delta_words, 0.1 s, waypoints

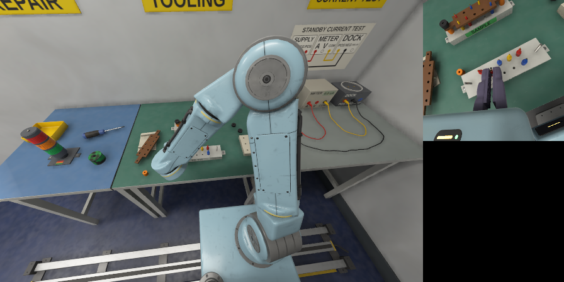R -90 471 369, 16 59 79, 98 0 -20, 4. Base. Camera 585, 0 77 64, 100 0 0

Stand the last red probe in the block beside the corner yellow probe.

R left 7 down 24 near 1 tipaway 1 ccw 3 close 4 B500500500
